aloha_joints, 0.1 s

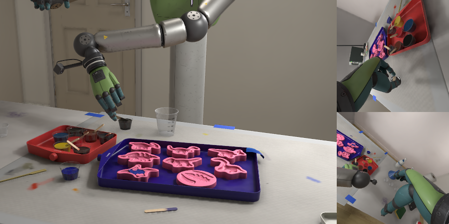R joints 67 38 -45 108 53 -96 39, 573 -165 345, 0 0 -100, 98 20 0, 96, tips 15 -12 123, 21 106 124, 4 106 125, -13 107 122, -28 104 102. L joints 59 -4 -73 49 20 -104 79, 595 48 44, -33 28 -90, -76 -65 8, 6, tips 15 -31 125, 16 -62 126, 6 -44 74, -10 -40 66, -21 -39 59. Camera 1494 709 400, -84 -45 -30, -48 88 2
[1.025, -0.077, -1.269, 0.849, 0.354, -1.821, 1.386, 0.06, 0.015, -0.031, 0.125, 0.016, -0.062, 0.126, 0.006, -0.044, 0.074, -0.010, -0.040, 0.066, -0.021, -0.039, 0.059, 1.161, 0.666, -0.786, 1.889, 0.923, -1.673, 0.678, 1.00, 0.015, -0.012, 0.123, 0.021, 0.106, 0.124, 0.004, 0.106, 0.125, -0.013, 0.107, 0.122, -0.028, 0.104, 0.102]

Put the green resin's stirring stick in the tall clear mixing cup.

[1.026, -0.075, -1.269, 0.851, 0.355, -1.821, 1.387, 0.07, 0.015, -0.031, 0.125, 0.016, -0.062, 0.126, 0.007, -0.044, 0.074, -0.010, -0.040, 0.065, -0.021, -0.039, 0.059, 1.161, 0.666, -0.786, 1.889, 0.923, -1.673, 0.678, 1.00, 0.015, -0.012, 0.123, 0.021, 0.106, 0.124, 0.004, 0.106, 0.125, -0.013, 0.107, 0.122, -0.028, 0.104, 0.102]
